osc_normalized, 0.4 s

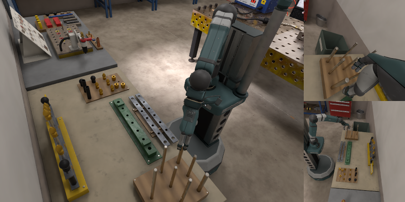R 504 307 218, 0 0 -100, 84 54 0, 58, tips 15 10 124, 24 81 126, 6 84 125. Base. Camera 881 586 837, -43 -59 -69, -83 55 5

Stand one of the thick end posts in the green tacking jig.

[0.023, 0.002, -0.047, 0.000, 0.000, 0.000, 0.17, 0.000, 0.028, 0.000, 0.000, -0.036, 0.000, 0.000, -0.041, 0.000, 0.000, 0.000, 0.000]
